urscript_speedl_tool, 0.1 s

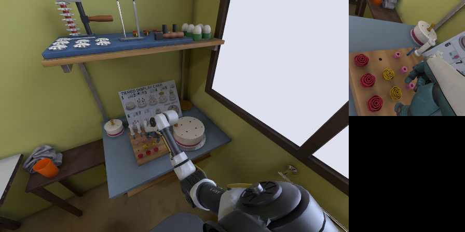R -127 606 495, 0 100 0, -92 0 39, 27, tips 15 18 124, 15 76 125, 6 44 74, -10 40 66, -21 39 60. Base. Head -32 40. Camera 699, 0 65 76, 100 0 0

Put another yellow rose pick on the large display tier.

speedl(in_tool([-0.005, 0.003, 0.002, 0.00, 0.00, -0.03]), a=5)
rq_move(186)
set_thumb([0.000, 0.000, 0.000])
set_index([0.000, 0.000, 0.000])
set_middle([0.000, 0.000, 0.000])
set_ring([0.000, 0.000, 0.000])
set_little([0.000, 0.000, 0.000])
set_base([0.000, 0.000, 0.00])
set_head([0.00, 0.00])
